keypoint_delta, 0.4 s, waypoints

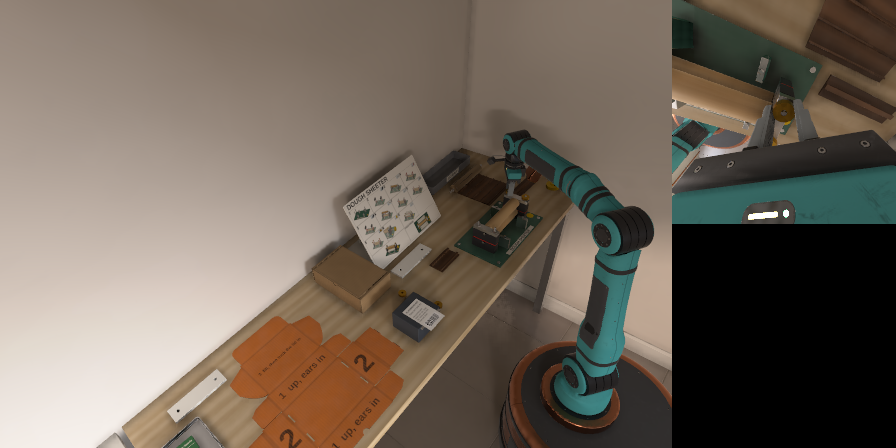R 563 1143 1451, 0 100 0, 16 0 99, 27. Base. Camera 1269, -8 64 76, 99 13 0

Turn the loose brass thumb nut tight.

R499500500465501503539501498
